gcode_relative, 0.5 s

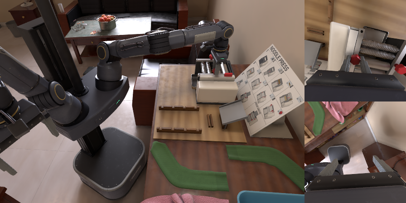R 363 -406 394, 0 0 -100, 0 -100 0, 110. L 584 433 171, 1 -1 -100, -55 83 -1, 29. Base. Camera 766 -461 786, -41 59 -69, 85 52 -6

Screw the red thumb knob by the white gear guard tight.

T2 G91 G1 X0.0 Y0.0 Z0.0 A0.4 B-0.3 C-27.4 S23.1
